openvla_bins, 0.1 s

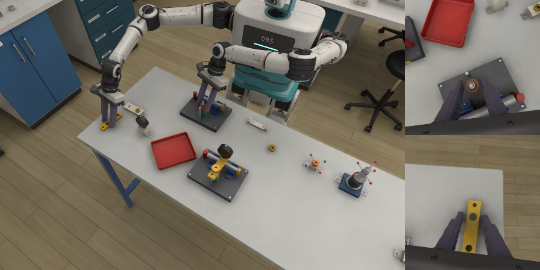R -419 -58 1194, -24 77 59, -78 -51 35, 42. L 3 -125 1162, -28 74 61, -67 -60 43, 39. Base. Camera 959, 0 -58 -82

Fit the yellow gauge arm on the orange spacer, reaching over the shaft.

128 128 128 128 128 128 32 128 128 128 128 128 128 78 128 128 128
